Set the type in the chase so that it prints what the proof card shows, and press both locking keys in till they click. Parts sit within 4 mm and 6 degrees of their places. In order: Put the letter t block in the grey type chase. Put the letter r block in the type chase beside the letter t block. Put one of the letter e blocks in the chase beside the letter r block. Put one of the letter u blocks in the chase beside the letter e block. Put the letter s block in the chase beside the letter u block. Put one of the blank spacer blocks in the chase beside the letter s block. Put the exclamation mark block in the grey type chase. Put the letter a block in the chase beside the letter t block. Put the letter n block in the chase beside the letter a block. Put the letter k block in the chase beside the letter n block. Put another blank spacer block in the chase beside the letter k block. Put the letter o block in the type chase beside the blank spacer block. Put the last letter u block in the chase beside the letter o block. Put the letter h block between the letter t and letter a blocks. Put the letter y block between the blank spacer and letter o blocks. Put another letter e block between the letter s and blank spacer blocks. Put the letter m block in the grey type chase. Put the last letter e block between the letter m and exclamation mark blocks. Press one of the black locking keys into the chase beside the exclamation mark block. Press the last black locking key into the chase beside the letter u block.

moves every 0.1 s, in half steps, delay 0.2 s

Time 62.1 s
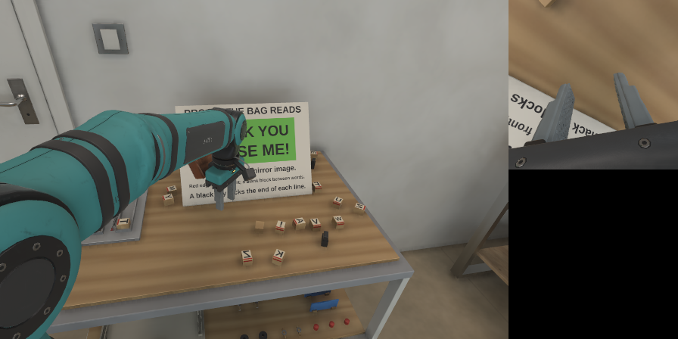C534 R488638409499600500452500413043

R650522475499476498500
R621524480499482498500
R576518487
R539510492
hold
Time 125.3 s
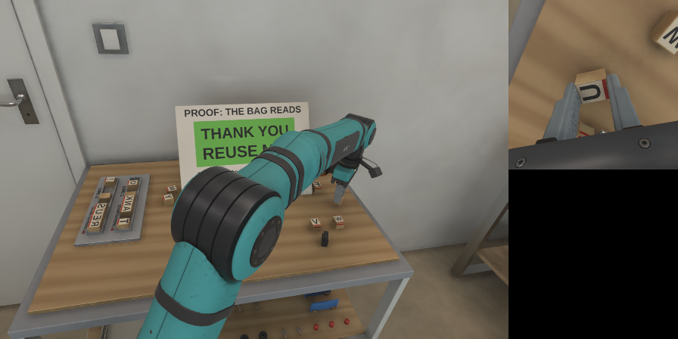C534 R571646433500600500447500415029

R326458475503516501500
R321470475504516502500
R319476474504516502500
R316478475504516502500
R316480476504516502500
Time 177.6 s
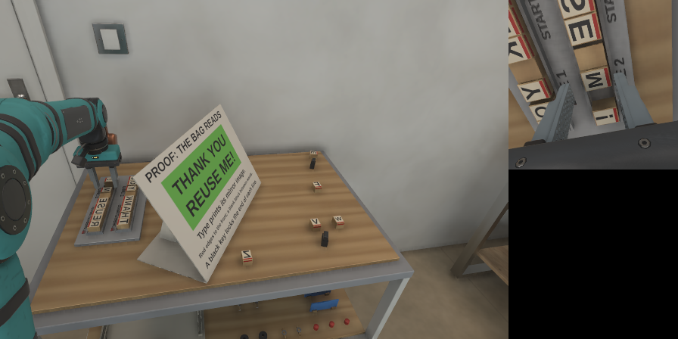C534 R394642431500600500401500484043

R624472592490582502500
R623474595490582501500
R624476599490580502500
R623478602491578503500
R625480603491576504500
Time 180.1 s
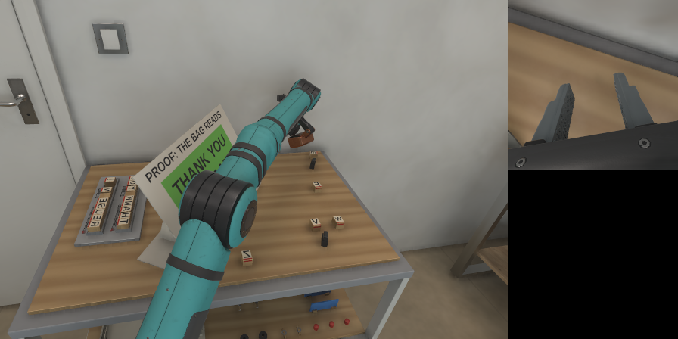C534 R527635497473590534578500563043

R641522533510586502500
R625524529508574501500
R602524521508560500500
R565518515506538499500
R532508507
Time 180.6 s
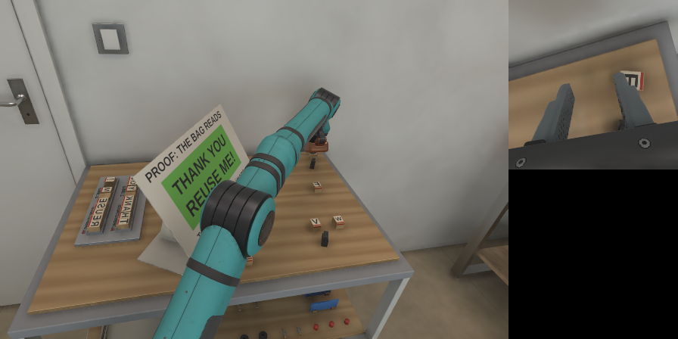C534 R555640504495588548599501510043

R510500502502508498500
hold
hold
hold
hold
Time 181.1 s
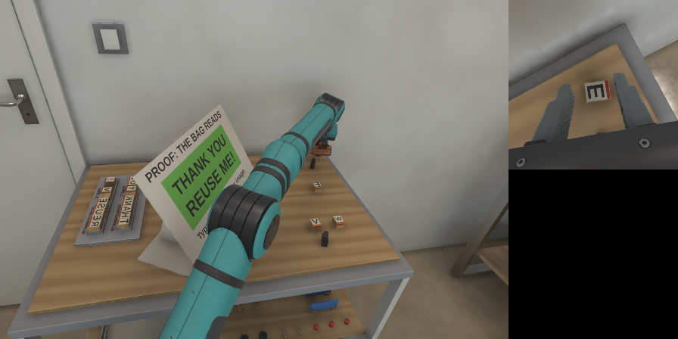C534 R564642506503586550600500493043

hold
R496494498
hold
R494494496
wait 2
R498496498
hold
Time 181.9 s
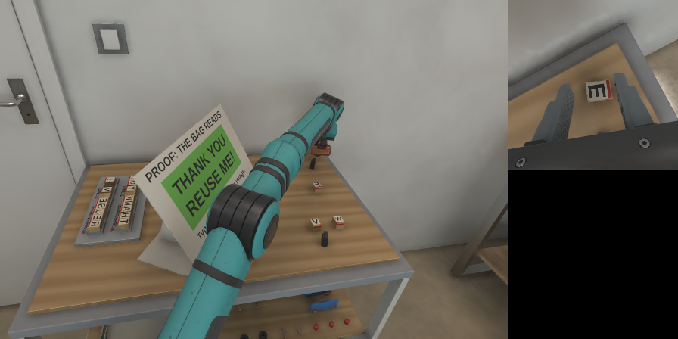C534 R563642506503587550600500493043

hold
R502518496500506500500
R502538494500510500500
R502548494
R500542496
R500524496
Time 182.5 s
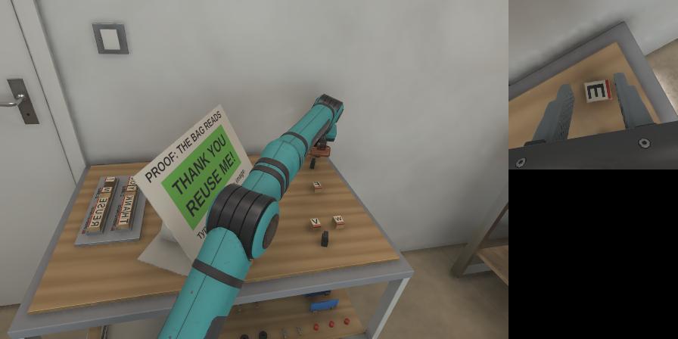C534 R564645506504587550600500491043

hold
hold
hold
hold
R498496498500500500477
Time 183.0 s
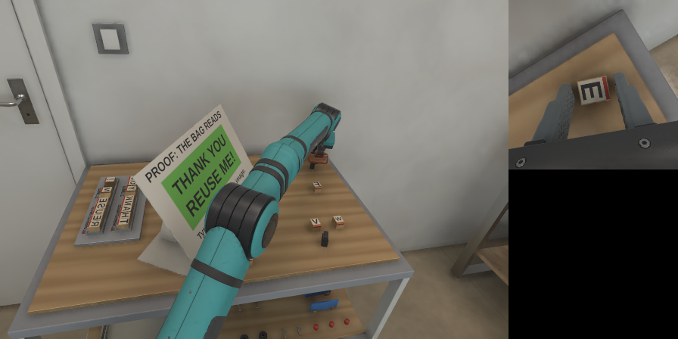C534 R564651506505587550599500489043

hold
hold
hold
R498476498
R498438498
R477412493500488500500
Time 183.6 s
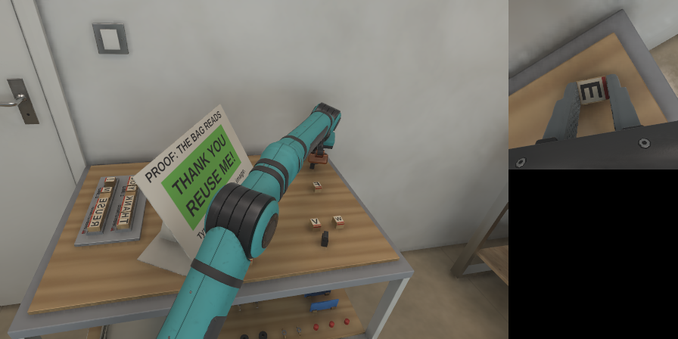C534 R564651506505587550599500489029

R438404483500466498500
R395422473500444498500
R364442466500426498500
R349462463498418500500
R345474462498412500500
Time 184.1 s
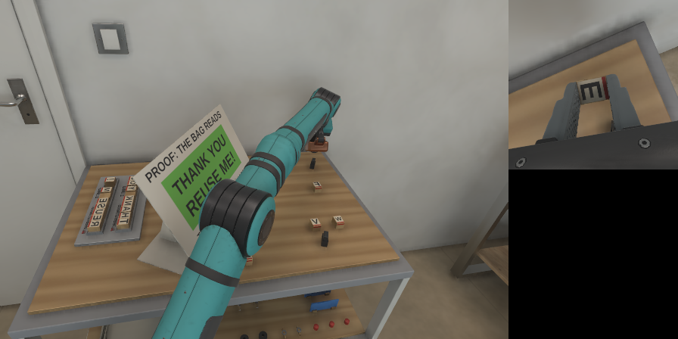C534 R554637504497587550600499507029

R343480461498410501500
R340482462497408501500
R337484463497408501500
R337486464496408499500
R336488464494408498500
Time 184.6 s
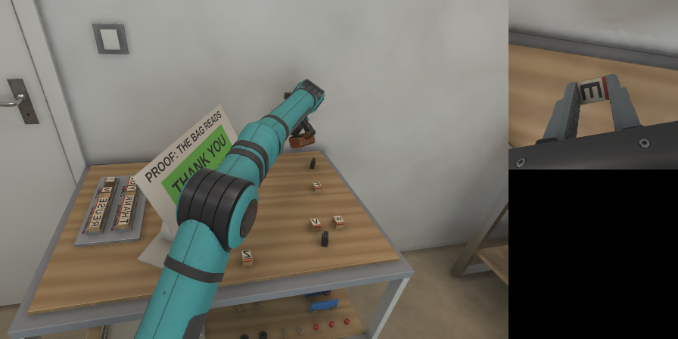C534 R525632497471587539580499560029

R335486464494410497500
R331486463494412495500
R331486462495416491500
R331486460496420489500
R331486457497424488500
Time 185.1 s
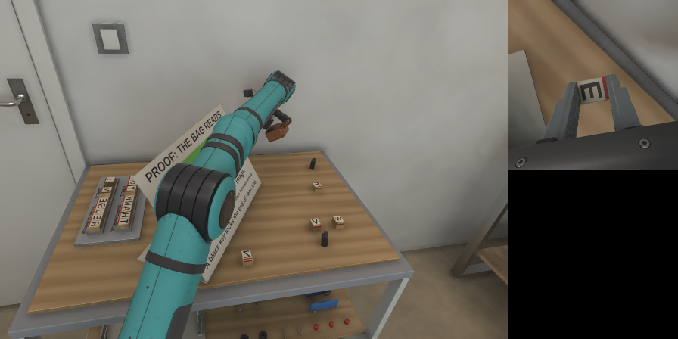C534 R493630490457589514532500595029

R332486452498428488500
R335486445499430488500
R341488434502430488500
R345492423505430491500
R353496408505430495500
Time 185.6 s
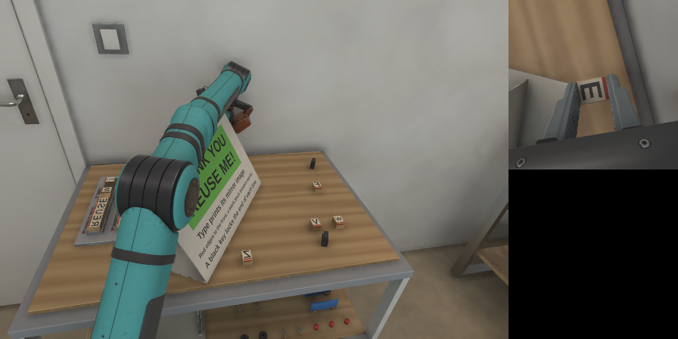C534 R461628482463593493482501598029

R362502397504428499500
R370508388504426502500
R377512380502424505500
R382516380498422506500
R383520382495420509500
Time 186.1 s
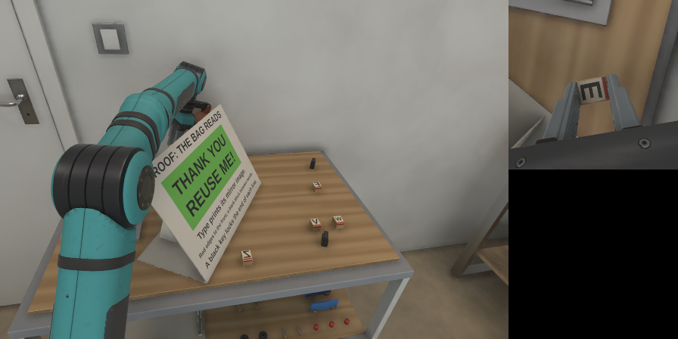C534 R433629464472594480438499578029

R384524392490416507500
R384526407486412505500
R384528424483410503500
R383530439480408500500
R393532454481414499500
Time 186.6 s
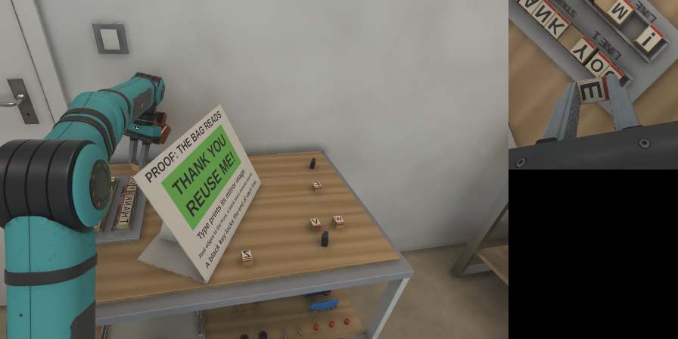C534 R411633443484592463406498534029

R408532470483426497500
R433528482488446496500
R462518492
hold
R496500497
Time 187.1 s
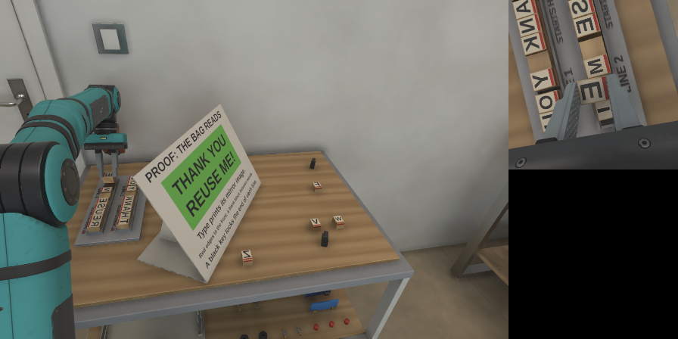C534 R392640436508587451401500483029

hold
hold
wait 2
R504498499
hold
hold
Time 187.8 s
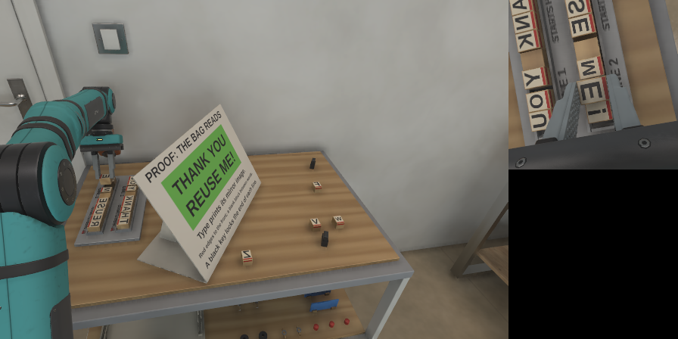C534 R391641435510587451402500480029

hold
R502498498
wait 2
R502510498
R502522498502500500500
R500532498
R500534498
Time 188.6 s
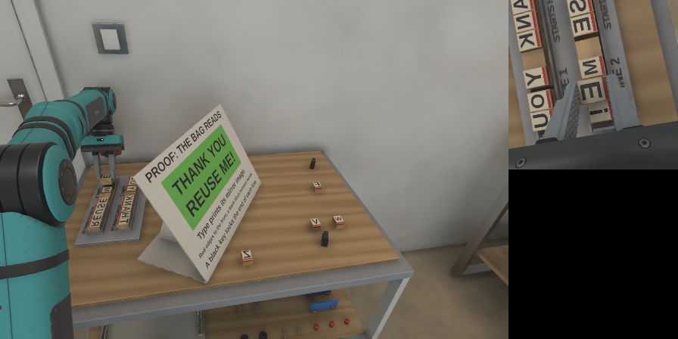C534 R391641435510587451402500480029

R500528498
R503522496
R503514496
R503510495
hold
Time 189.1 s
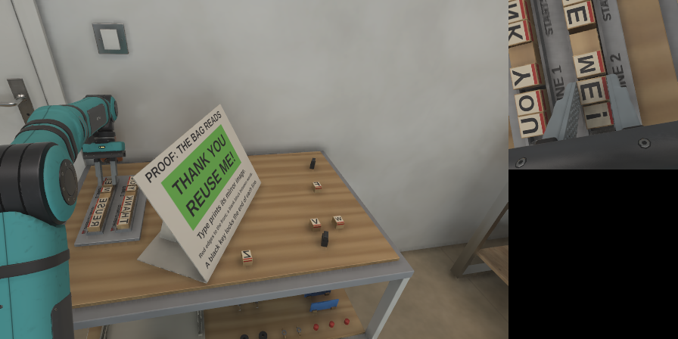C534 R391647435510587451402500480029

hold
hold
R502498498
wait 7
R502498498500500500510
R502498498500500500508
hold
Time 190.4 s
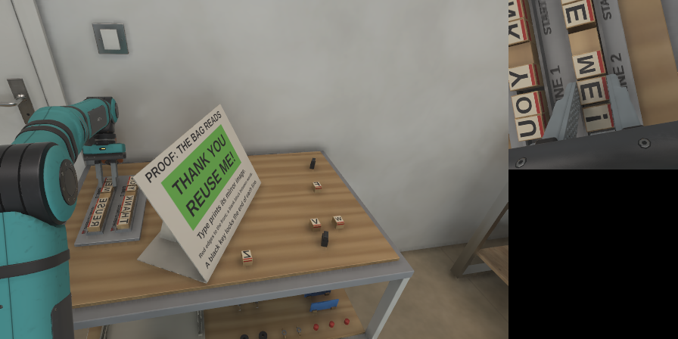C534 R391648435510587451402500480029

R500496498
R500488498
R505456497
R516420493502496500500
R548384485506490501500
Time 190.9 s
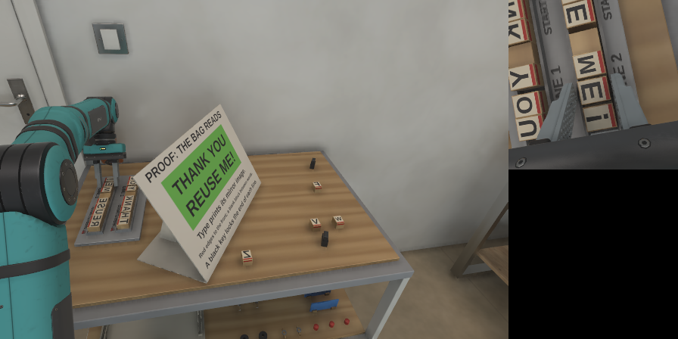C534 R391648435510587451402500480037

R580366477508482500500
R608358472510476500500
R623360468510472500500
R629362467510472501500
R630364466510470501500
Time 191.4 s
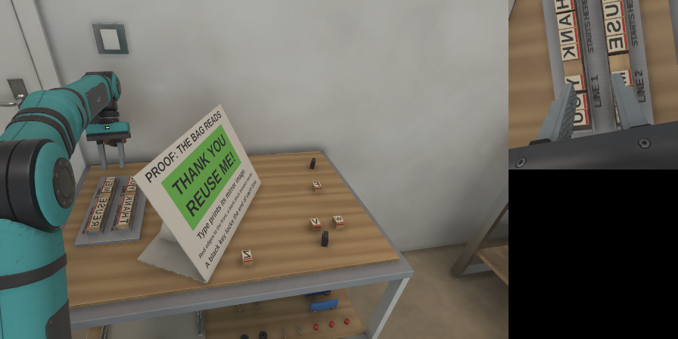C534 R403626432514589456404501471037

R633364467510472502500
R633368465510470502500
R639374464510470502500
R644382462510468503500
R652400460511468504500
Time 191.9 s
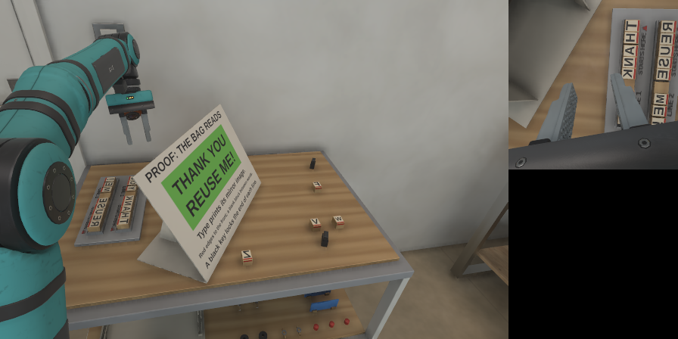C534 R428600426520592466411502454037

R659420458511466505500
R667452455513464506500
R669482455511464508500
R670512455511464509500
R668536456510464509500
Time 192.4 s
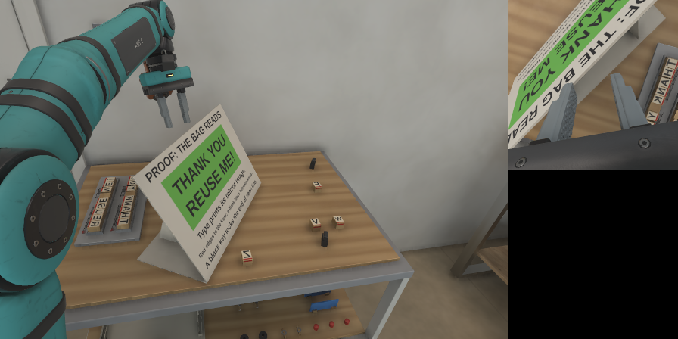C534 R455584419522595476422502437037

R664558456510464510500
R659572456510466510500
R653584458507468512500
R648592457507468512500
R645598459506468513500
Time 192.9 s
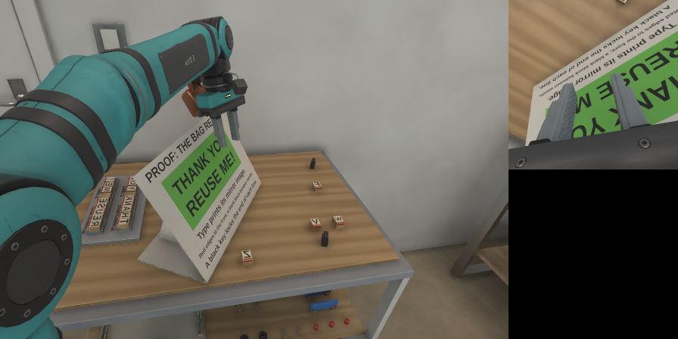C534 R491592410519598489441502419037

R642600459508468512500
R641602460507468512500
R639606459504470512500
R638608460503470512500
R636608458503470512500
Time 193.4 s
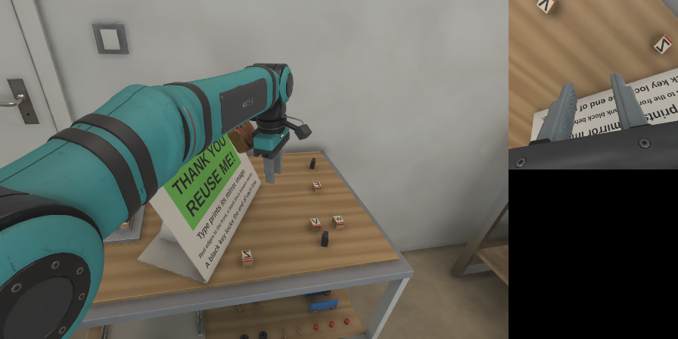C534 R519612403511599496460501409037

R637608460504470511500
R632604459504470511500
R613594466503476510500
R588580471500480508500
R553552481
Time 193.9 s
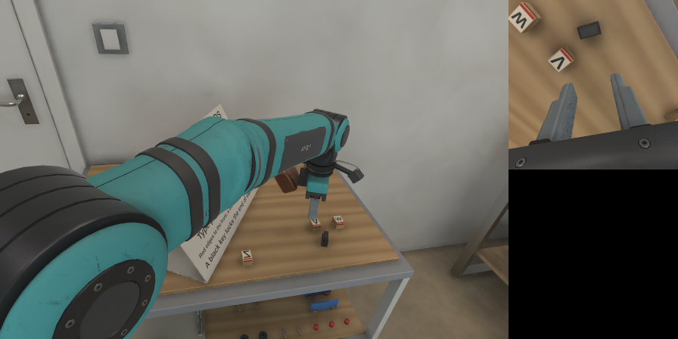C534 R546633395503600500479500402037

R527528489500494502500
hold
hold
hold
hold
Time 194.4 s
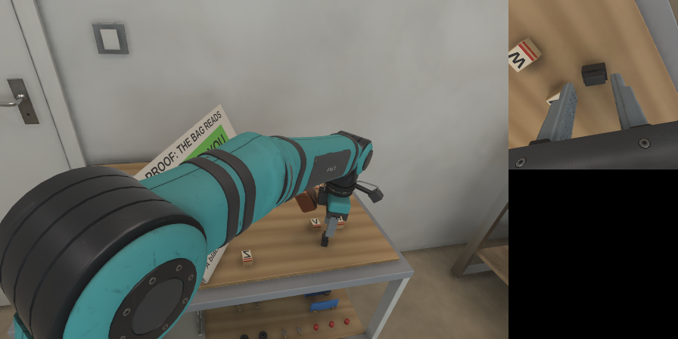C534 R555642393500600500486500401037

hold
R498496498
R496496499
hold
R496496499
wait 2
R494500499500506500500
R490508498500512500500
R488518498500512500500
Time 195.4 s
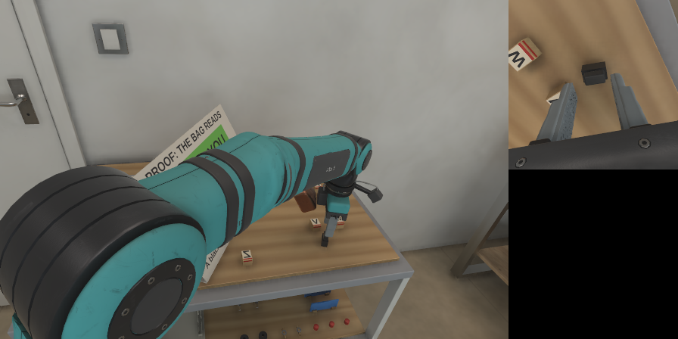C534 R555642393500600500485500401037

R491526497
R496532499
R498532498
R500524498
R500514498
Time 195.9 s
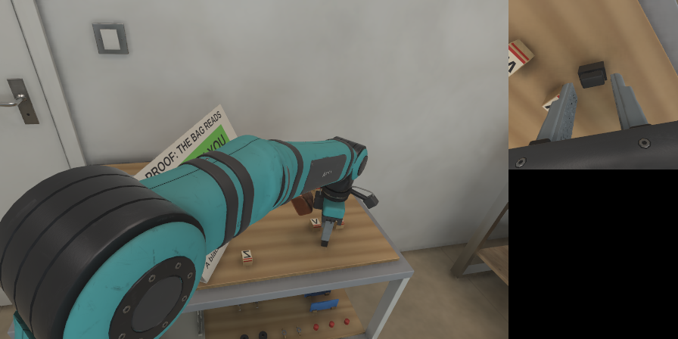C534 R553646393500600500480500402037

hold
hold
R498498498
R498498498
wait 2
R500496498500500500477
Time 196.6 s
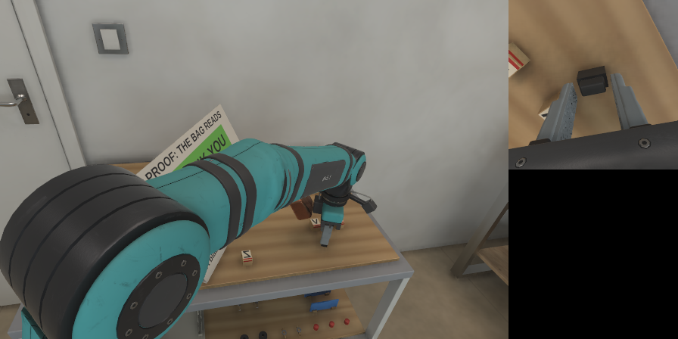C534 R553649393500600500480500402037

hold
hold
R498498498
R498492498
R498460498
R494420499
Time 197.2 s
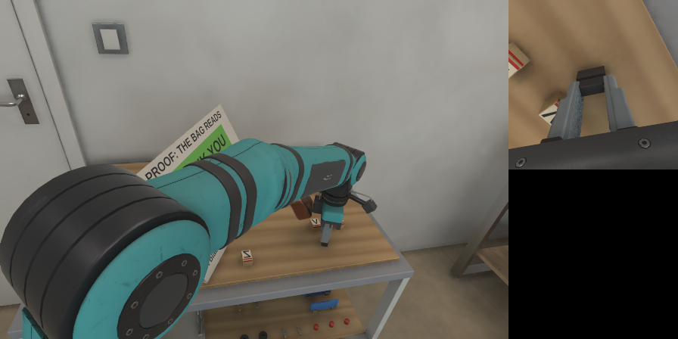C534 R553649393500600500480500402023

R465386509500506500500
R431370520500512500500
R397370534500520500500
R376376541500522500500
R366380543501524502500
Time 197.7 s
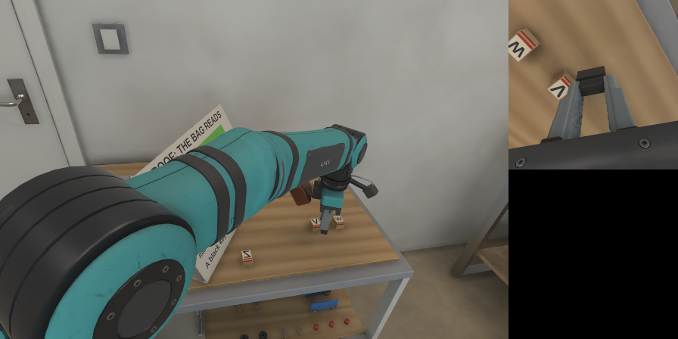C534 R550636394500600500478500403023

R362384543501524502500
R363384543501526502500
R361384544501526502500
R360386544501526502500
R358388546502526504500
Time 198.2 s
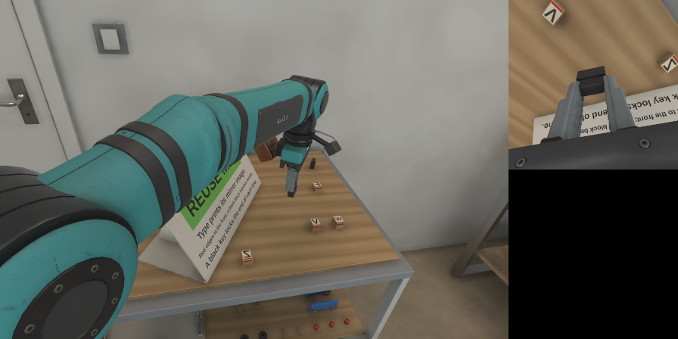C534 R525613402500600500463500407023

R357392545502526504500
R354398546502526504500
R350406548501528502500
R346416548501528502500
R341428550499530503500
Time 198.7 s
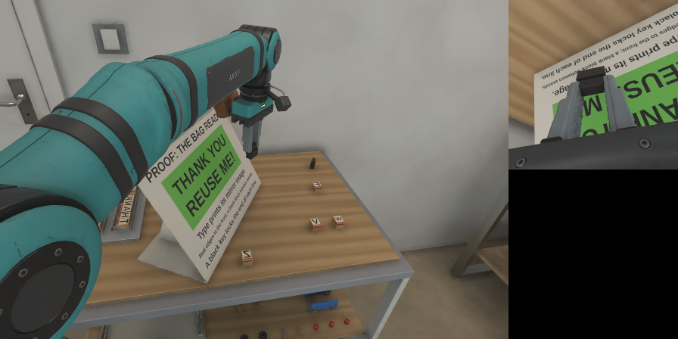C534 R498592412499600501447500415023

R336444551500530503500
R333464554500532503500
R332486554501532502500
R333512554501534501500
R336538553500534500500
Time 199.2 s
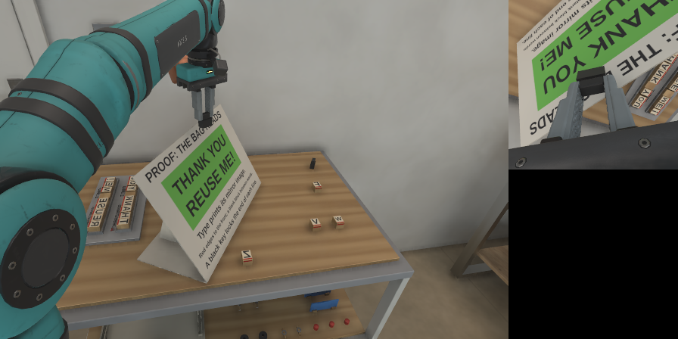C534 R468578422498600500431499428023

R343566551500534500500
R352590548500532500500
R363610546500530500500
R370620544500528500500
R376628539500528500500
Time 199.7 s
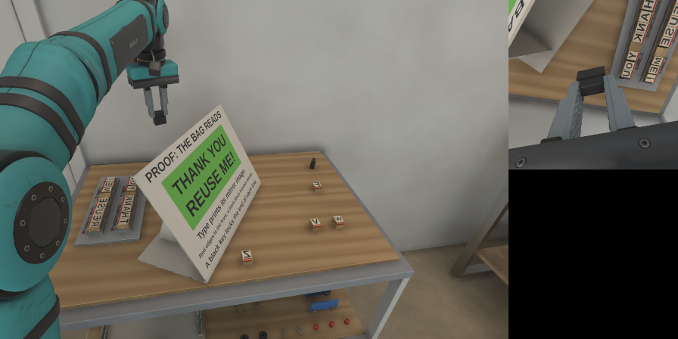C534 R440584431499600501418500443023

R379634541500528500500
R380634538500528500500
R381636538500528500500
R383634538500526500500
R388630538502526501500
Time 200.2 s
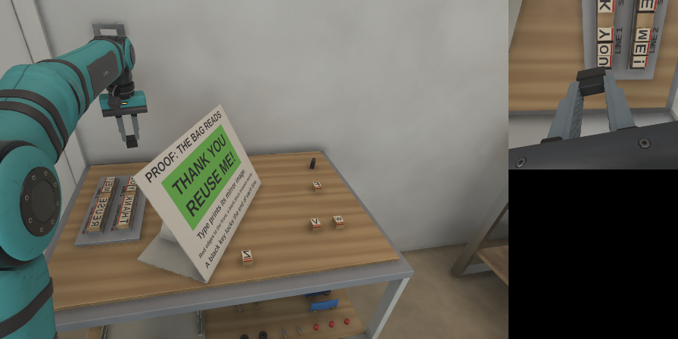C534 R415607440500600500408500460023

R401616533502522501500
R422598525500518500500
R451564514
R476532507500506502500
hold
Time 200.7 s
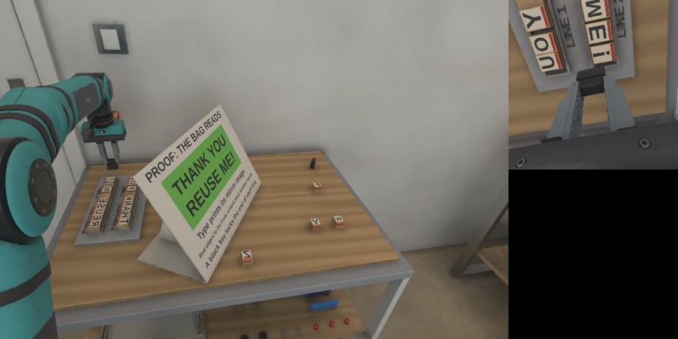C534 R391635448501600500403501477023

hold
hold
hold
hold
R504498499
